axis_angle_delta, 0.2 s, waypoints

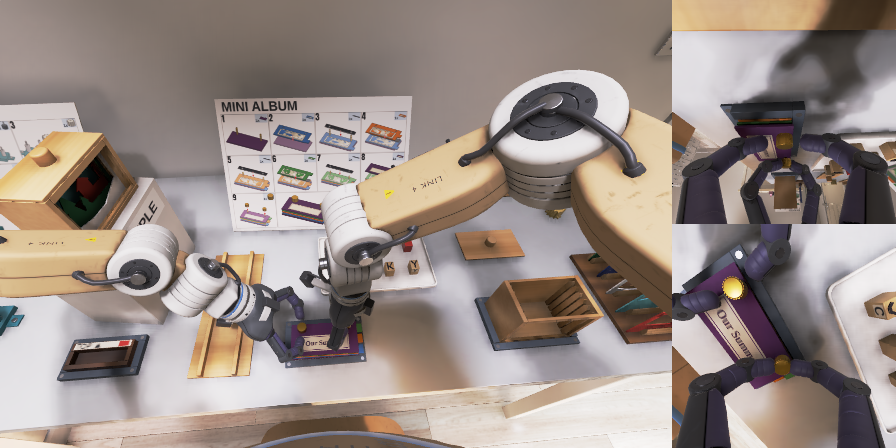R 315 -37 23, 0 0 -100, 87 -50 0, 12, tips 0 -16 130, 0 13 130. L 313 47 23, 1 -58 -82, 100 2 -1, 32, tips 0 25 130, 0 -24 131. Base. Camera 93 -3 603, 63 -3 -77, -5 -100 0

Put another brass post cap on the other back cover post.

right position: -0.1 0.1 0.0; rotation: 0.02 0.00 -1.00 28.9; gripper: 0.0; thumb: 0.0 0.6 -0.4; index: 0.0 -1.2 -0.6
left position: -0.1 0.0 -0.5; rotation: 0.38 -0.84 0.39 0.4; gripper: 3.9; thumb: 0.0 0.0 0.0; index: 0.0 -0.6 0.5
base: 0.0 0.0 0.0
